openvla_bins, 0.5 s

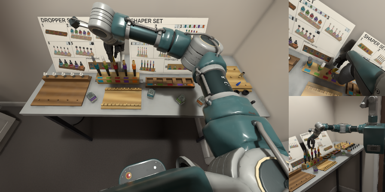R -156 -190 561, -14 60 79, 11 -78 62, 22, tips 15 28 124, 24 66 126, 6 66 125, -10 42 61, -22 41 56. Base. Camera 537, 0 -55 -83

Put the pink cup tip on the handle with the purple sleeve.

155 111 98 130 136 131 61 128 128 128 128 128 128 128 128 128 128 128 131 128 128 129 128 128 128
